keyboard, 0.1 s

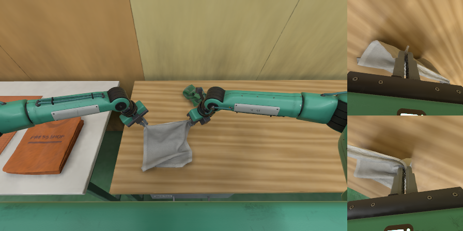R 90 605 422, -30 94 13, 85 21 48, 4. L -141 606 422, 31 94 13, 76 -33 56, 5. Base. Head 0 52. Camera 1575, 0 79 61, 100 0 0

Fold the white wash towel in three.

R> f9 w10 x4 L> f9 w10 x5
